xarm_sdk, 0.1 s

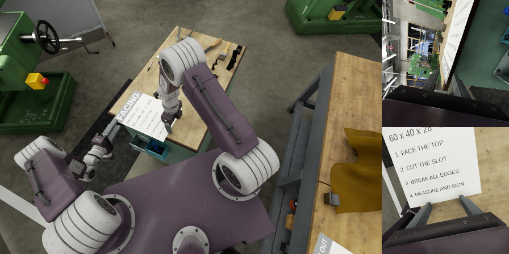R 427 -86 813, 0 0 -100, 71 -71 0, 82. L 520 187 815, 81 -57 -17, -14 9 -99, 40. Camera 0 -19 1618, 42 -16 -89, -34 -94 0
right.set_servo_cartesian([427.1, -86.0, 813.0, 180.0, -0.2, 45.1])
right.set_gripper_position(633)
left.set_servo_cartesian([520.0, 186.8, 815.5, -99.7, -0.1, -125.0])
left.set_gripper_position(309)

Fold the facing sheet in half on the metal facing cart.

right.set_servo_cartesian([427.0, -86.5, 810.3, 179.9, -0.1, 45.2])
right.set_gripper_position(634)
left.set_servo_cartesian([537.7, 174.2, 818.4, -99.7, -0.1, -124.9])
